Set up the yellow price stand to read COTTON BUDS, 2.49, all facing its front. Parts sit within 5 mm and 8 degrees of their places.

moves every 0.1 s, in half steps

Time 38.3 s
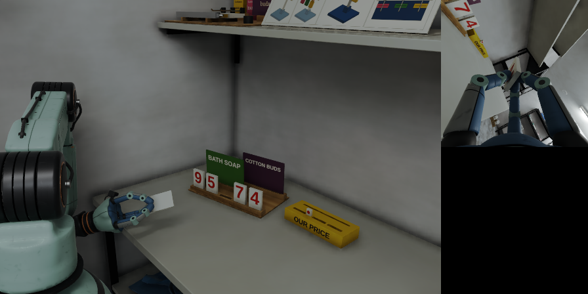C520 R458625476595469500479437425003t500486647i505504646m493504644e401558488

R526482489532516497500
R526482489534518496500m512490491
R526484489534518496500
R525486490534518496500
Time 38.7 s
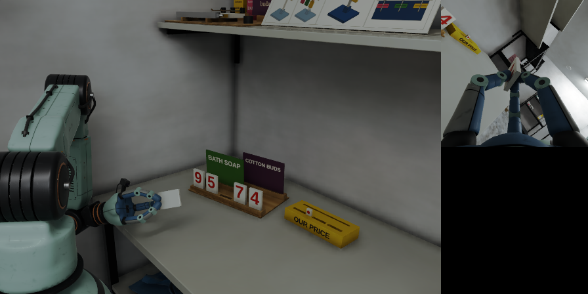C520 R464621473593469479467458415003t500486647i505504646m493504644e410553488

R525486490532518494500i486484487
R525486493534518493500
R527488495534518493500
R527490495532518492500
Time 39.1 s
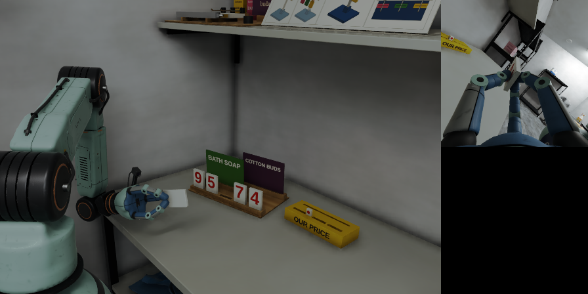C520 R470618471587473459453482413003t500486647i505504646m493504644e419548488

R527492495531520490500i487484488m511490492
R527494495531520490500
R528494496529518489500
R527494497531520487500
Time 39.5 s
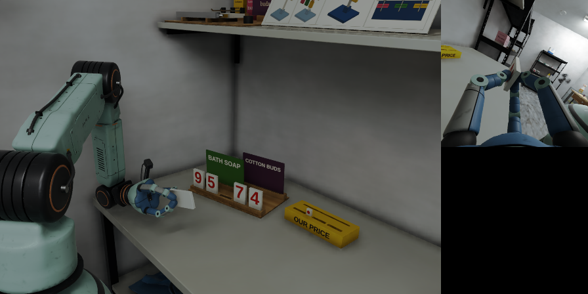C520 R475617469578478441441506420003t500485647i505504646m493504644e429545487

R527496497531520487500
R528498499528520487500
R530498500526520486500t500518490m510490492
R530498500528520485500
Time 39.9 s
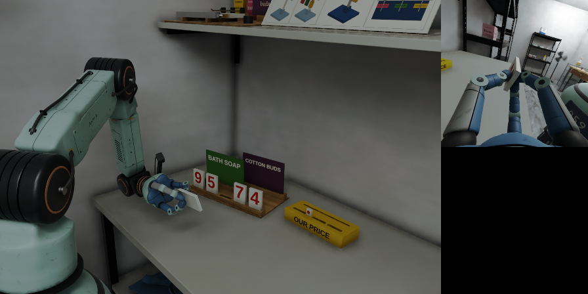C520 R481616468565486425431529434003t500485647i505504646m493504644e438543485

R530498500528520485500
R528498502528522485500
R530498503528522485500
R531500504525520485500i488483488m509490493
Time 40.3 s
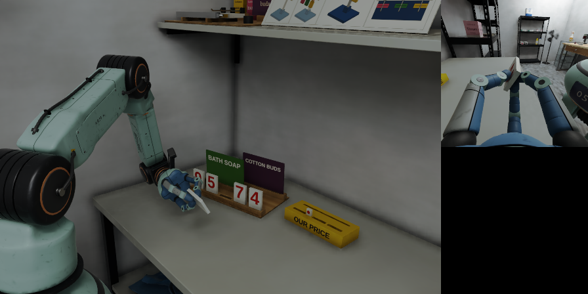C520 R487616468550496414426550455003t500485647i505504646m493504644e447541482

R530500503522520485500
R517500502514512491500
R504500501506504497500t500517491i482489486m516491489
hold
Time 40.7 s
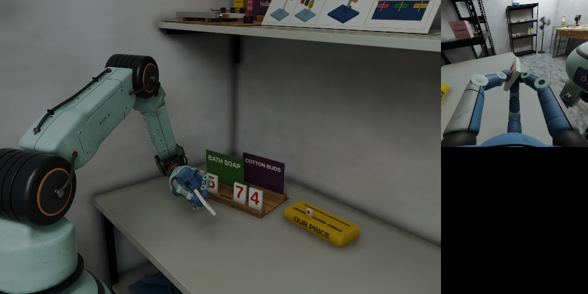C520 R491616469541503409426560469003t500485647i505504646m493504644e451541481

hold
R514498502510510493500
R527498503522520485500
R531500504525522485500
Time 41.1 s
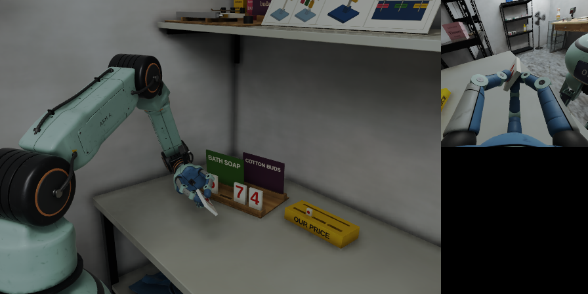C520 R494616469535508407428566479003t500486646i505504646m494504644e454540479

R531498507526522483500
R530498509525522482500
R532498510523524483500
R533498508523524483500
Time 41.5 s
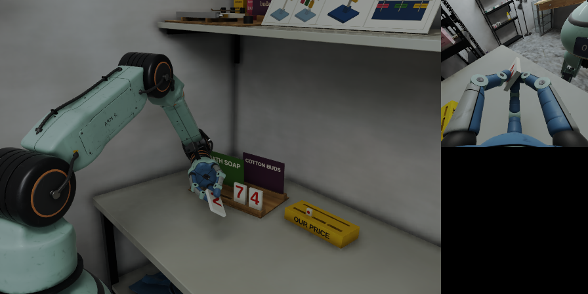C520 R500616471520523405436577505003t500486646i505504646m494504644e461539476

R533498508525524482500
R533496511525524482500
R533496511523524483500
R536496511523524483500
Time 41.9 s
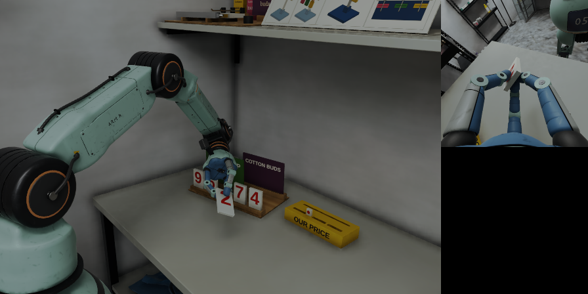C520 R507616473507538408450581530003t500486646i505504646m494504644e467538472

R535496513525524482500
R535494513525524482500i483487486
R535494513522524482500
R533494514522526482500
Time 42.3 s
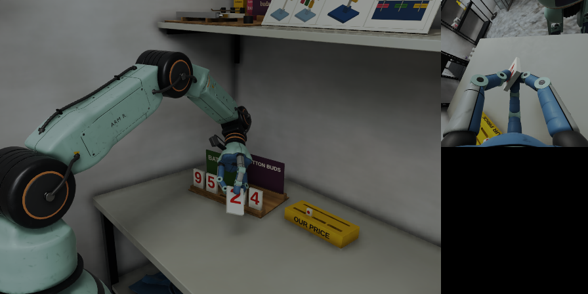C520 R515615476496554416469579552003t500486647i505504646m494504644e473537468

R535494515523526483500
R536494514523524483500
R536494514522524485500
R536494517522526485500
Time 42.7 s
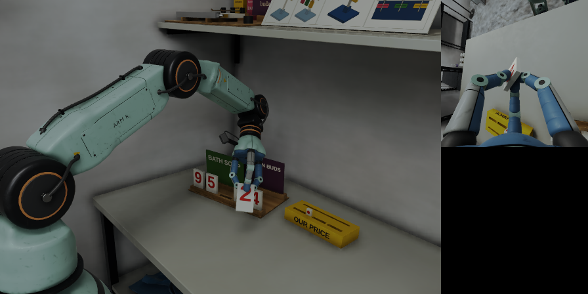C520 R522614480489569428490571570003t500486647i505504646m494504644e478536464

R536494517523526483500
R539494517523526483500
R539496517522526482500
R538498518521526484500
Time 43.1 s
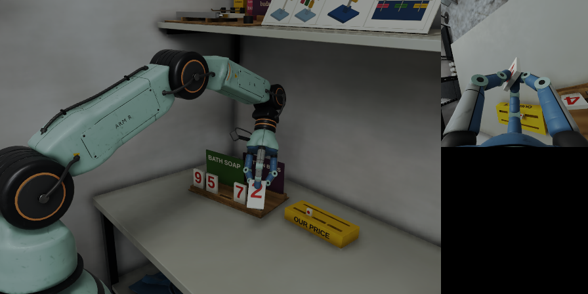C520 R530614484485582444514558580003t500486647i505504646m494504644e482536460

R539496520522526485500
R541498521523526483500
R543498521523526483500
R543498521523526483500
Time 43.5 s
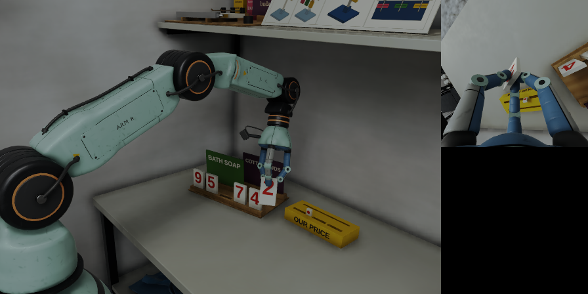C520 R539613489486591462537541584003t500486647i505504646m494504644e485536456

R545500519522526485500
R543500521522526485500
R546502521522528485500
R546500521522528485500
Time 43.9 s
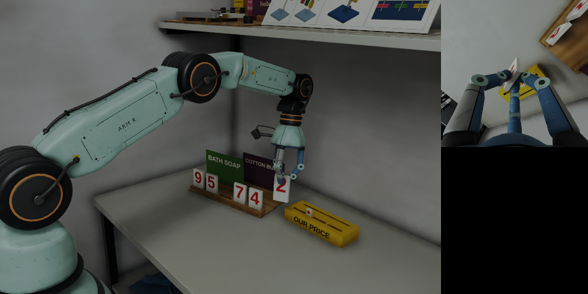C520 R549614494491597480557522579003t500486647i505504646m494504644e489536453

R548502519522528485500
R548502519522526485500i484486486
R545504519522524488500
R535508513517520491500
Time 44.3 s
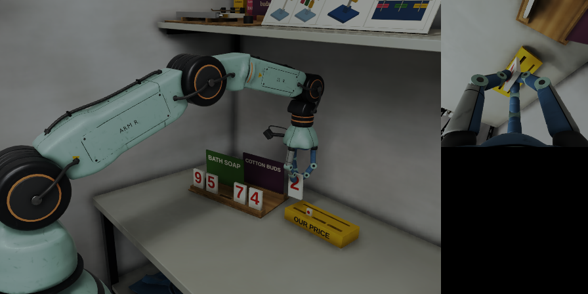C520 R560615499499600497574503568003t500486647i505504646m494504644e491537450

R523510507511514494500
R512514505506506497500
R503516503
R500510500
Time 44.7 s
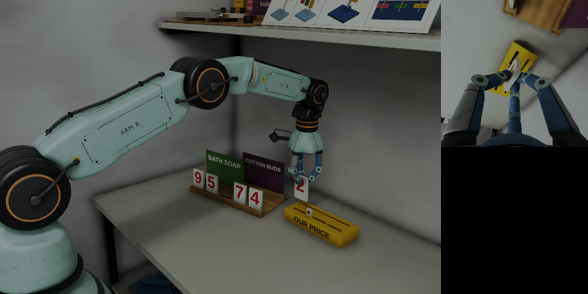C520 R563618500502600502578498563003t500486647i505504646m494504644e492538449

hold
hold
R500514500501500499500
R499528501503500500500
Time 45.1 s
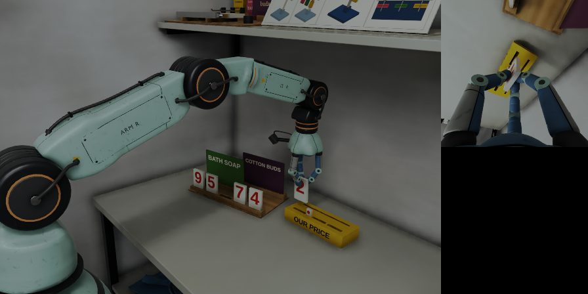C520 R563619500502600502578497563003t500486647i505504646m494504644e492538449

R499534501504500501500
R501532501
R500526500i482489486
R500518500
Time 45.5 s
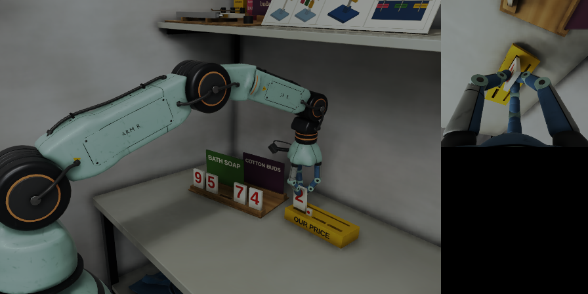C520 R563626500501600504578496563003t500486647i505504646m494504644e493540449

R500514500
R500512500
R501510501
R501506501
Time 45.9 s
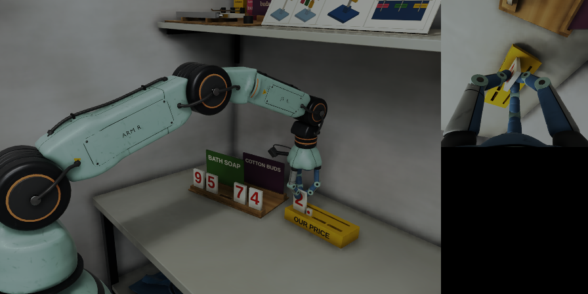C520 R563629501502600504578496563003t500486646i505504646m494504644e494542450

R501506501501498499500
R501508501
R501512501
R501516501
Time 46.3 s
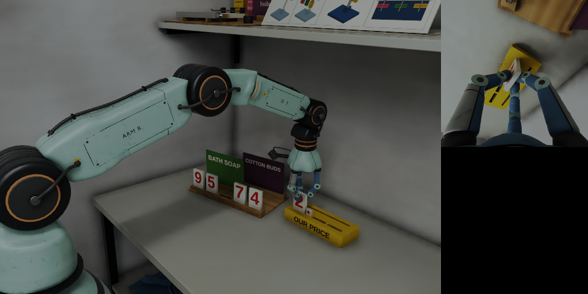C520 R563631501502600505577496563003t500486646i505504646m494504644e494542450

R501510501
hold
hold
Rt500513494i487491491m512493493
R500498500t500504498i495497497m504497498
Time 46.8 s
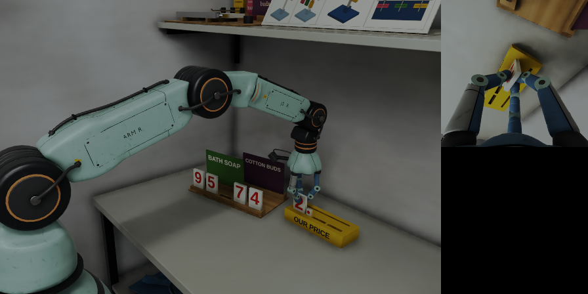C520 R563632501502600505577495563003t500486647i505504646m493505645e494543450

Rt500499500i501500500m499500500
R500496500t500497500i503501500m497501500
Rt500496500i504502500m496502500
Rt500487499i515508500m488507501
